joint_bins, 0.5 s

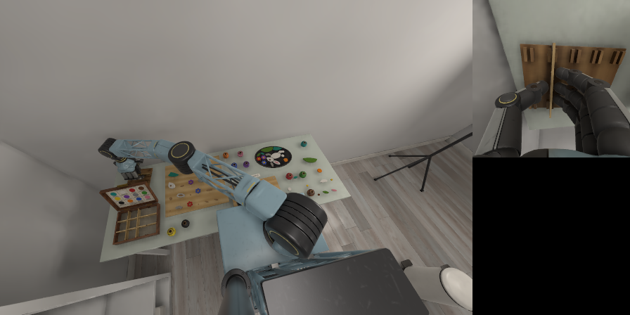R joints -37 100 86 31 -89 80 -106, 613 741 36, -5 1 -100, -99 9 5, 10, tips 0 -17 176, 30 16 178, 0 15 178, -30 15 178. Torso joints 710. Base. Head -12 57. Camera 9 190 988, 53 -11 -84, -20 -98 0

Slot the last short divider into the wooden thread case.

128 128 128 128 128 128 128 0 128 131 128 128 125 128 128 124 128 128 127 128 128 128 128 128 128 128
